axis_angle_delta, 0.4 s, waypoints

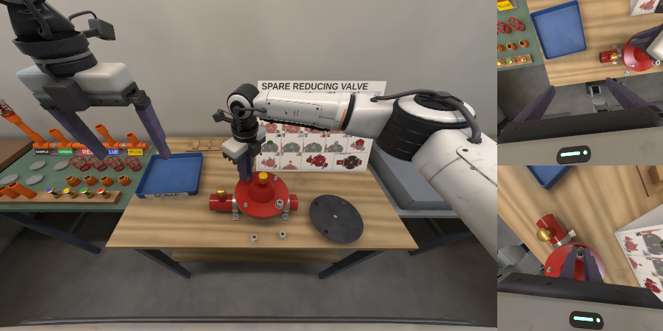R 499 10 129, 0 0 -100, 75 -66 0, 18. L 409 250 319, 0 0 -100, -1 -100 0, 128. Base. Head 0 48. Camera 149 0 565, 67 0 -74, 0 -100 0

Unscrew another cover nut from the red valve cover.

right position: -0.1 0.0 0.0; rotation: -0.05 0.01 -1.00 0.1; gripper: 3.3
left position: 0.0 0.0 0.0
base: 0.0 0.0 0.0
